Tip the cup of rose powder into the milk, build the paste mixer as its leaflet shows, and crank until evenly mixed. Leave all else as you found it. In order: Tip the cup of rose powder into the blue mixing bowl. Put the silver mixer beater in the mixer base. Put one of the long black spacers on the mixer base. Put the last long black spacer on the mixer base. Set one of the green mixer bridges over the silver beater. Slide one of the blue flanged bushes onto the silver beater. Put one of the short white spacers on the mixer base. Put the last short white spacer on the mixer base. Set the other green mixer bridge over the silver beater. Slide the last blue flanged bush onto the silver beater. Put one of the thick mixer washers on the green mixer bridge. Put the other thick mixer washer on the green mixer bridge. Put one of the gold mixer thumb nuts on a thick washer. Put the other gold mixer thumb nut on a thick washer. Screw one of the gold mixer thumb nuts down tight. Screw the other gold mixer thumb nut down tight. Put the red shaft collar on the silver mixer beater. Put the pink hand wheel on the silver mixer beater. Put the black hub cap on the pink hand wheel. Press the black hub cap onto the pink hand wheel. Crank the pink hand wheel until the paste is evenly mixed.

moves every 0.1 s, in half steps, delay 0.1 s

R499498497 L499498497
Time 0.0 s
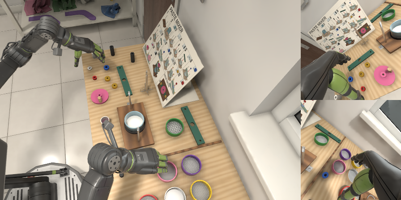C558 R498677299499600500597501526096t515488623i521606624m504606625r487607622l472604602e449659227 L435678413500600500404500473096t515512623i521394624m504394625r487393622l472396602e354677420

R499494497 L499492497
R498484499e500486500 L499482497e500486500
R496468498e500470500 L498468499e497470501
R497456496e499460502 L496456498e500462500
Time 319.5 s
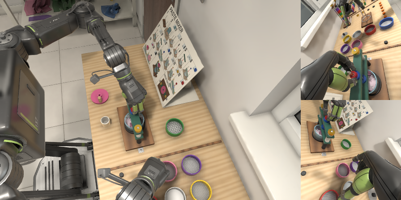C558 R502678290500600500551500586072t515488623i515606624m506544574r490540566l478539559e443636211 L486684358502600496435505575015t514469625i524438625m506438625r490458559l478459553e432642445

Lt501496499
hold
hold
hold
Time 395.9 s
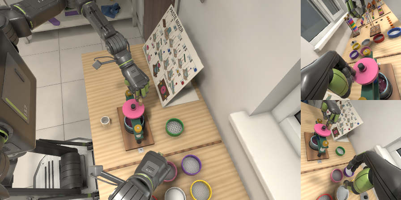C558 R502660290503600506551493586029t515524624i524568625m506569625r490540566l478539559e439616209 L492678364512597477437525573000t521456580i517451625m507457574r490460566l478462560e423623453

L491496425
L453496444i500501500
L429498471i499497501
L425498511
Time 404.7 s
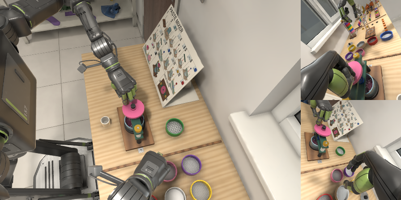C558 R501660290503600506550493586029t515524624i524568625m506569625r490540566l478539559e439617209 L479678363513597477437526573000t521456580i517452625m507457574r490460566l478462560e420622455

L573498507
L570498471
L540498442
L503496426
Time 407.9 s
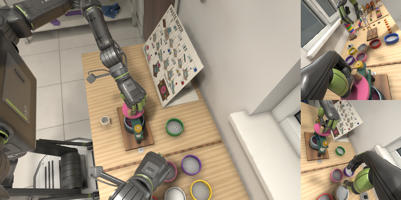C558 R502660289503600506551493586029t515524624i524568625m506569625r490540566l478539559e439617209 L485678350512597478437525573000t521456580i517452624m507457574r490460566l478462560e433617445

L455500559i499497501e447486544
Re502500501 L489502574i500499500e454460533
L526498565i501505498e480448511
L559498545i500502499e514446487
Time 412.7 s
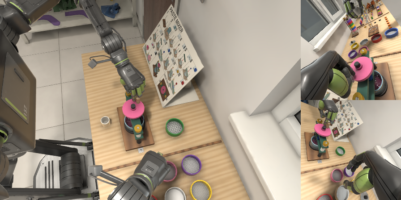C558 R502660290503600506551493586029t515524624i524568625m506569625r490540566l478539559e439617209 L490678365512597478437525573000t521456580i517449625m507457574r490460566l478462560e427608449

L524498434
L488496427i500501500
L453498444
L429496471i501503499
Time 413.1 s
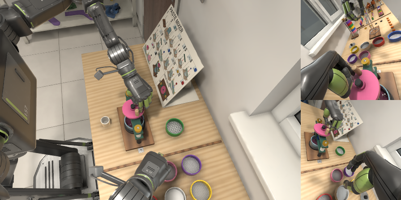C558 R502660289503600506551493586029t515524624i524568625m506569625r490540566l478539559e439616209 L492678352512597478437525574000t521456580i517449626m507457574r490460566l478462560e434611443

L427496511i501506498
L438498546i501506498
L468500566i501506498
L503500573i501504498e462452525
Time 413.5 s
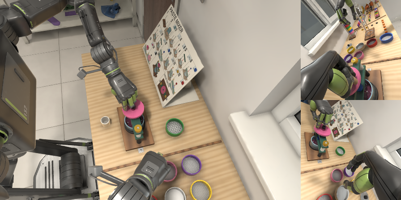C558 R501660290503600506550493586029t515524624i524568625m506569625r490540566l478539559e439616209 L478678358513597478437525573000t521456580i518455624m507457574r490460566l478462560e424617453

L541500556i500498501
L566498532i500499500e527450476
L572496492e547480463
L561496458i499498501e555506457
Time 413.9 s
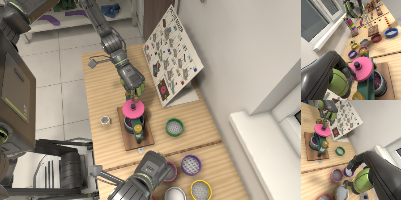C558 R502660290503600506551493586029t515524624i524568625m506569625r490540566l478539559e439616209 L490678365512597477437525573000t521457580i518456623m507457574r490460566l478462560e427607449

L526500434i499498501e551516458
L488498427i499497501
L453496444i499496501
L429496473
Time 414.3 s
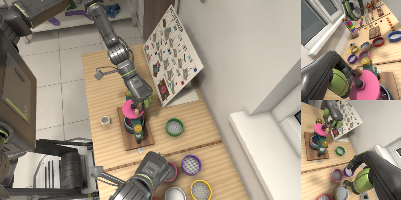C558 R502660289503600506551493586029t515524624i524568625m506569625r490540566l478539559e439616209 L490678351512597478437525574000t521456580i517453624m507457574r490460566l478462560e434614443

L427496511i499497501
L437498543i500499500
L468500566i499498501
L503500573i500502500e462452525
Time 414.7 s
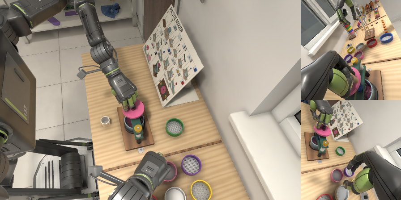C558 R501660290503600506550493586029t515524624i524568625m506569625r490540566l478539559e439616209 L478678356513597478437525573000t521456580i517450625m507457574r490460566l478462560e427618450

L540500558e496434499
L568498533i501504499e527446476
L572496492i500502499e548478461
L559498458e556502455
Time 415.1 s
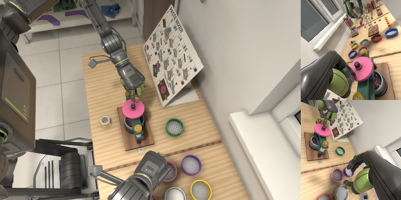C558 R502660290503600506551493586029t515524624i524568625m506569625r490540566l478539559e439617209 L490678365512597477437525573000t521456580i517453624m507457574r490460566l478462560e428607449

L526498434i500499500
L490496427
L453498444i499497501
L429498471i500499500
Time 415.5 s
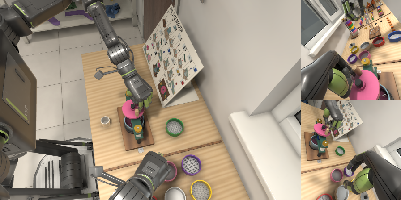C558 R502660289503600506551493586029t515524624i524568625m506569625r490540566l478539559e439617209 L490678351512597478437525574000t521456580i517452624m507457574r490460566l478462560e434613443

L427496511i499497501
L436498545i499497501
L468500566i499497501
L503500573i501504499e462452525
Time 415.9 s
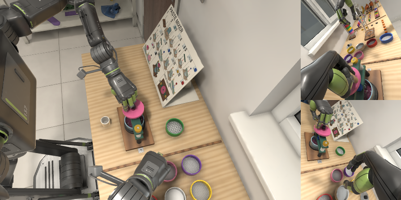C558 R501660290503600506550493586029t515524624i524568625m506569625r490540566l478539559e439617209 L478678358513597478437525573000t521456580i516448626m507457574r490460566l478462560e424616452

L541498556i501505498e499432496
L566498530i501506498e533428468
L572498492i500501500e551466456
L561498458i499498501e553516458
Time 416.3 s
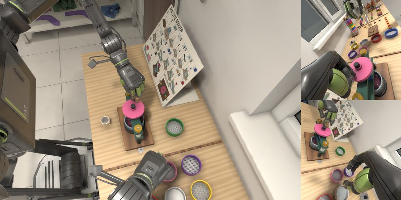C558 R502660290503600506551493586029t515524624i524568625m506569625r490540566l478539559e439616209 L490678365512597478437525573000t521456580i517453624m507457574r490460566l478462560e428604448

L525498436i500501500e541542470
L489496431
L454496448
L435496470
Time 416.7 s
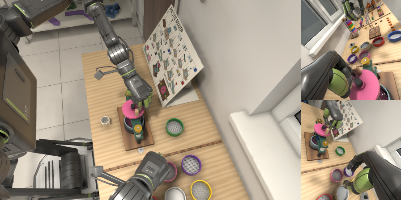C558 R502660289503600506551493586029t515524624i524568625m506569625r490540566l478539559e439617209 L490678351512597478437525574000t521456580i517454624m507457574r490460566l478462560e434614444

L455496490i500499500
hold
L498500501
hold
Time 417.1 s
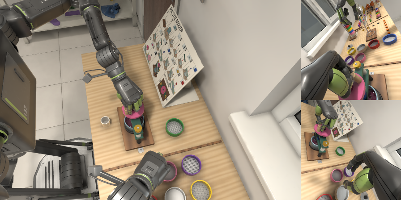C558 R501660290503600506551493586029t515524624i524568625m506569625r490540566l478539559e439617209 L484678350512597478437525573000t521456580i518455624m507457574r490460566l478462560e432617445

hold
Lt499499500
Li499497501
hold
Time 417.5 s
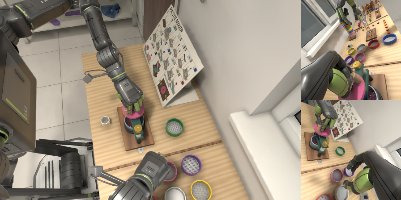C558 R501660289503600506551493586029t515524624i524568625m506569625r490540566l478539559e439617209 L484678350512597478437525573000t521456580i518455624m507457574r490460566l478462560e432617445

Li499497501
hold
Li500499500
hold
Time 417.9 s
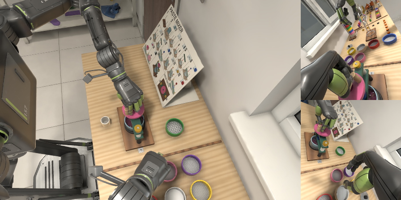C558 R502660289503600506551493586029t515524624i524568625m506569625r490540566l478539559e439617209 L485678350512597478437525573000t521456580i517452625m507457574r490460566l478462560e432617445

hold
hold
hold
hold
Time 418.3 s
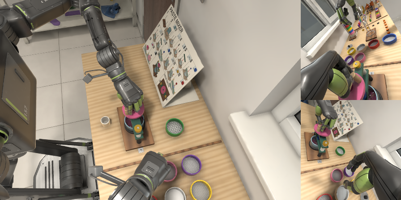C558 R502660289503600506551493586029t515524624i524568625m506569625r490540566l478539559e439617209 L484678350512597478437525573000t520456580i518454624m507457574r490460566l478462560e432617445

Li499497501
hold
hold
Li500499500
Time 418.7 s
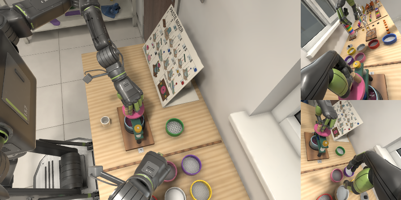C558 R502660289503600506551493586029t515524624i524568625m506569625r490540566l478539559e439617209 L484678350512597478437525573000t521456580i517452625m507457574r490460566l478462560e432617445

hold
hold
hold
hold
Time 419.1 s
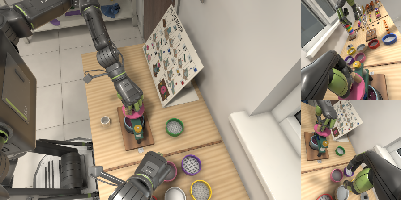C558 R502660289503600506551493586029t515524624i524568625m506569625r490540566l478539559e439617209 L485678350512597478437525573000t520456580i518454624m507457574r490460566l478462560e432617445

hold
hold
Li499497501
hold
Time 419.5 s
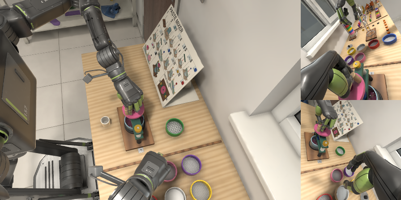C558 R502660289503600506551493586029t515524624i524568625m506569625r490540566l478539559e439617209 L484678350512597478437525573000t520456580i517453624m507457574r490460566l478462560e432617445

hold
Li500499500
hold
hold
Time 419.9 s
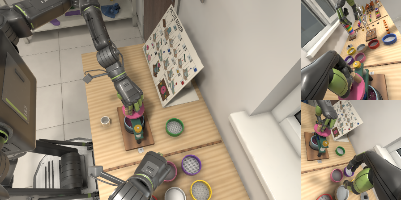C558 R502660289503600506551493586029t515524624i524568625m506569625r490540566l478539559e439617209 L484678350512597478437525573000t520456580i517453624m507457574r490460566l478462560e432617445

hold
hold
hold
hold
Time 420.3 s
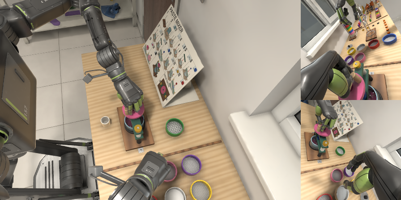C558 R502660289503600506551493586029t515524624i524568625m506569625r490540566l478539559e439617209 L485678350512597478437525573000t520456580i518454624m507457574r490460566l478462560e432617445

Li499497501
hold
hold
Li500499500
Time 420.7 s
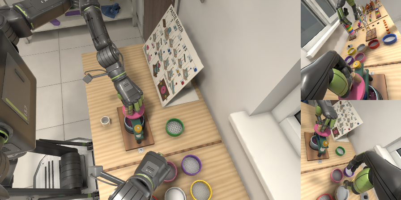C558 R502660289503600506551493586029t515524624i524568625m506569625r490540566l478539559e439617209 L484678350512597478437525573000t520456580i517452625m507457574r490460566l478462560e432617445

Li500501500
hold
hold
hold
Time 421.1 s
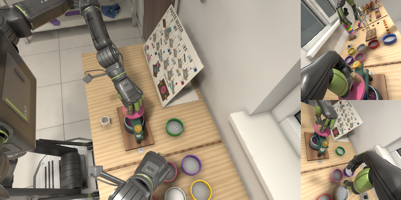C558 R502660289503600506551493586029t515524624i524568625m506569625r490540566l478539559e439617209 L484678350512597478437525573000t520455580i517453624m507457574r490460566l478462560e432617445

hold
hold
hold
hold
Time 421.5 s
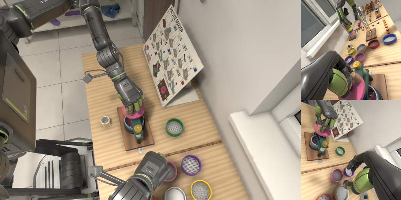C558 R502660289503600506551493586029t515524624i524568625m506569625r490540566l478539559e439617209 L484678350512597478437525573000t521455580i517453624m507457574r490460566l478462560e432617445

hold
hold
hold
hold
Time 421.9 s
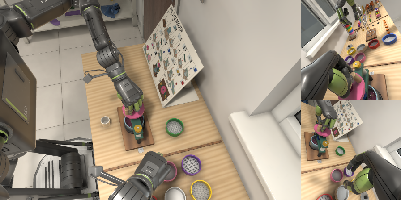C558 R502660289503600506551493586029t515524624i524568625m506569625r490540566l478539559e439617209 L484678350512597478437525573000t521455580i517453624m507457574r490460566l478462560e432617445

hold
hold
hold
hold
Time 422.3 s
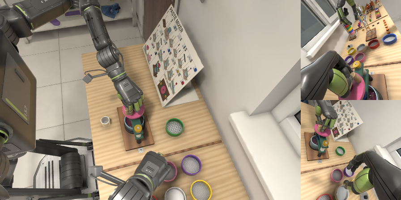C558 R502660289503600506551493586029t515524624i524568625m506569625r490540566l478539559e439617209 L484678350512597478437525573000t521455580i517453624m507457574r490460566l478462560e432617445

hold
hold
hold
Rt500491500i500510500m500510500 L498488501
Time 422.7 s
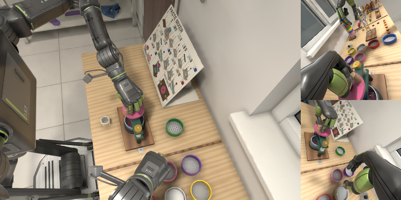C558 R502660289503600506551493586029t515524624i524568625m506569625r490540566l478539559e439617209 L484678350512597478437525573000t521455580i517453624m507457574r490460566l478462560e432617445

Rt500479500i500522500m500522500 L497474503
Rt500469500i500531500m500531500 L495458509500498500500
Rt501472498i500527499m500527500 L490448520
L487450542502494501500
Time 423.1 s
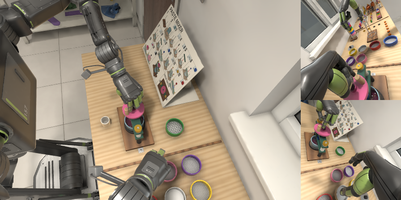C558 R502660289503600506551493586083t514498625i524596626m506596626r490540566l478539559e439617209 L484671351512597478436525573000t521455580i517452624m507457574r490460566l478462560e431613446

L483458566506492502500e450452534
L478466583505490503500e436456537
L476474591505488503500
L475480595507488504500
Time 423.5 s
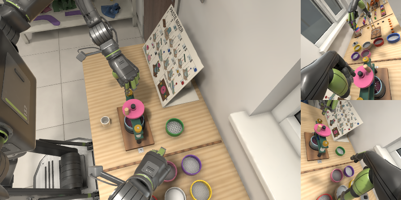C558 R501660290503600506550493586096t515488623i524606624m506606625r490540566l478539559e439617209 L480663369512598482430521568000t521455580i517452624m507457574r490460566l478462560e416603456

L475482595507488504500
L475488595507488504500
L474492597507488504500
L474494597505488505500
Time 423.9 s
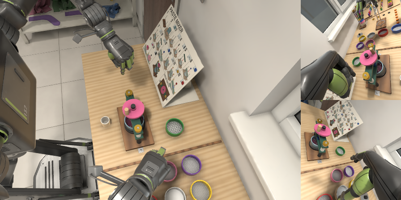C558 R501660290503600506551493586096t515488623i524606624m506606625r490540566l478539559e439617209 L474660391511599489423516562000t521455580i517452624m507457574r490460566l478462560e397604464

L476494597505488503500e424514515
L477496595507488504500
L477498595507488504500
L478500589507490504500
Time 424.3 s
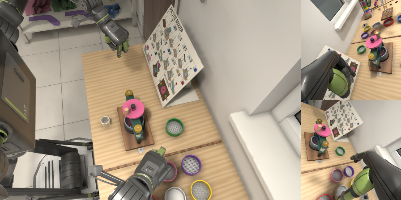C558 R501660290503600506551493586096t515488623i524606624m506606625r490540566l478539559e439616209 L470660410509599493418511556000t521455580i517452624m507457574r490460566l478462560e384607466

L479498579507490504500
L485498558505492503500
L490498537
L494498515502498501500
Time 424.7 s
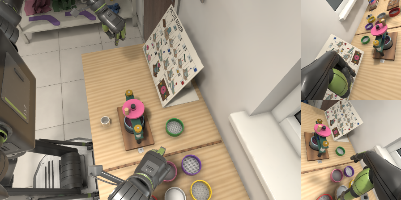C558 R501660290503600506551493586096t515488623i524606624m506606625r490540566l478539559e439616209 L466660425507600497414508551000t521455580i517452624m507457574r490460566l478462560e373612466

L497498503
hold
hold
hold
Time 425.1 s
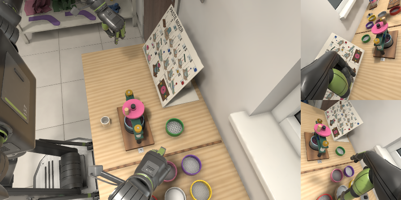C558 R502660290503600506551493586096t515488623i524606624m506606625r490540566l478539559e440616209 L466660427507600498414507550000t521455580i517452624m507457574r490460566l478462560e371612466

hold
R498498501 L499498498
hold
hold
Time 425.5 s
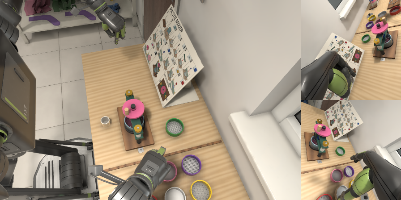C558 R501660290503600506551493586096t515488623i524606624m506606625r490540566l478539559e440616209 L466660427507600498414507550000t521455580i517452624m507457574r490460566l478462560e371612466

hold
Li500499500
Lt500500508i499491502m499500504r500500501
Lt499509529i499472505m498495522r500501513l500501505
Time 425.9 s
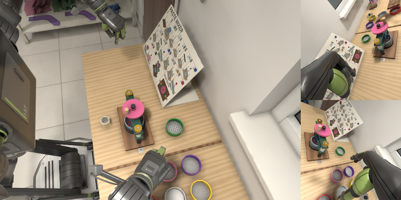C558 R501660290503600506551493586096t515488623i524606624m506606625r490540566l478539559e440616209 L466660426507600498414507550000t520455581i517452624m507457574r490460566l478462560e372612466

Lt496533542i500460503m498473543r499493537l500499527
Lt495550533i502460499m499448544r497456552l497475546
Lt496545513i502469495m500449525r498439540l492441537
Lt498527499i502482496m499464506r499450515l494441515
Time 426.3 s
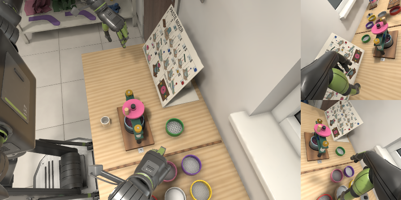C558 R501660290503600506551493586096t515488623i524606624m506606625r490540566l478539559e440616209 L466660426507600498414507550080t515501626i518402626m504411626r488422622l474436608e372612466

Li503492498m500483500r500474500l499466497
Lr500487498l501487495
Lr500493499l501494497
hold
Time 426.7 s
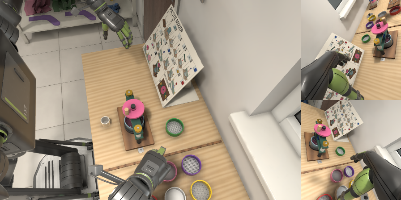C558 R501660290503600506551493586096t515488623i524606624m506606625r490540566l478539559e440616209 L466660426507600498414507550096t515512623i521395624m504394626r488394622l472399604e372612466

Ll500497498
hold
hold
Ll500501501
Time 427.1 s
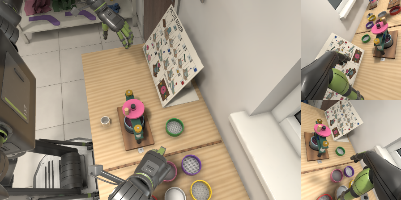C558 R501660290503600506551493586096t515488623i524606624m506606625r490540566l478539559e440616209 L466660426507600498414507550096t515512623i521395625m504394626r488393622l472396602e372612466

hold
Ll499500500
Ll500499500
hold
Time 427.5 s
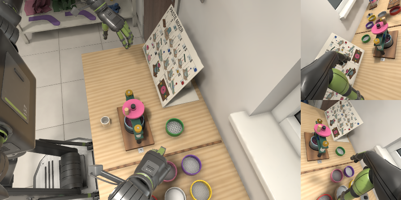C558 R501660290503600506551493586096t515488623i524606624m506606625r490540566l478539559e440616209 L466660426507600498414507550096t515512623i521395625m504394626r488393622l472397603e372612466

hold
hold
hold
hold
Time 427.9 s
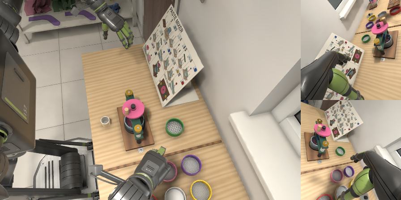C558 R501660290503600506551493586096t515488623i524606624m506606625r490540566l478539559e440616209 L466660426507600498414507550096t515512623i521395625m504394626r488393622l472396602e372612466

hold
hold
hold
hold
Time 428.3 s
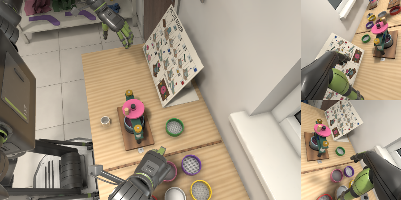C558 R501660290503600506551493586096t515488623i524606624m506606625r490540566l478539559e440616209 L466660426507600498414507550096t515512623i521395625m504394626r488393622l472396602e372612466

hold
hold
hold
hold
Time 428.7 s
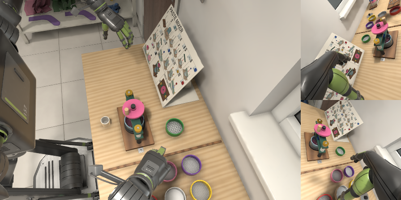C558 R501660290503600506551493586096t515488623i524606624m506606625r490540566l478539559e440616209 L466660426507600498414507550096t515512623i521395625m504394626r488393622l472396602e372612466

hold
hold
hold
hold
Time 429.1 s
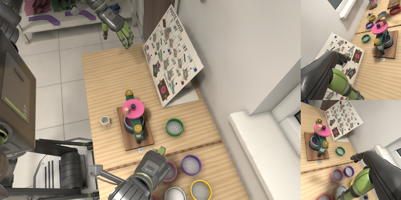C558 R501660290503600506551493586096t515488623i524606624m506606625r490540566l478539559e440616209 L466660426507600498414507550096t515512623i521395625m504394626r488393622l472396602e372612466

hold
hold
hold
hold
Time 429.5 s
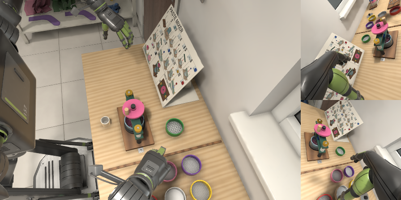C558 R501660290503600506551493586096t515488623i524606624m506606625r490540566l478539559e440616209 L466660426507600498414507550096t515512623i521395625m504394626r488393622l472396602e372612466

hold
hold
hold
hold
